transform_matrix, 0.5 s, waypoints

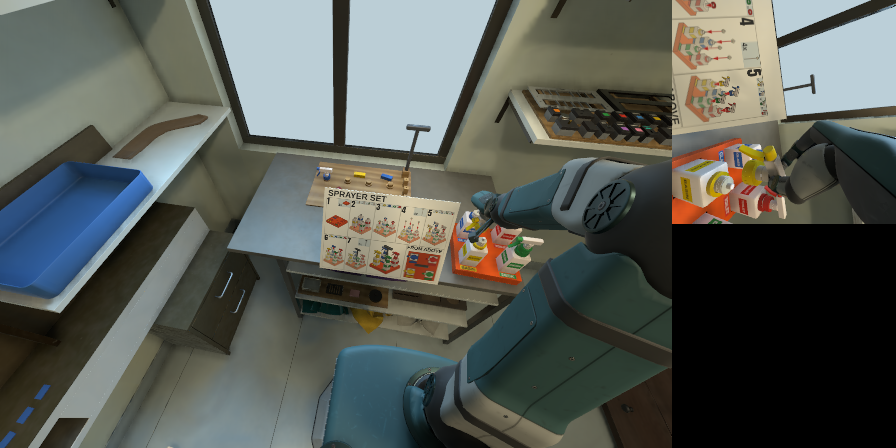R 548 -159 264, 20 -53 -83, 94 35 0, 2, tips 16 35 124, 16 59 125, 6 45 63. Base. Camera 14 187 825, 60 11 -79, 19 -98 0
matrix: -0.286 0.938 0.197 0.548 0.775 0.348 -0.528 -0.159 -0.564 0.001 -0.826 0.264; gripper: 0.002; thumb: 0.016 0.035 0.124; index: 0.016 0.059 0.125; middle: 0.006 0.045 0.063
base: 0.000 0.000 0.000

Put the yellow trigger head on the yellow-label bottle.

matrix: -0.247 0.954 0.172 0.548 0.783 0.301 -0.544 -0.190 -0.571 0.000 -0.821 0.233; gripper: 0.000; thumb: 0.017 0.049 0.119; index: 0.019 0.045 0.120; middle: 0.006 0.045 0.064
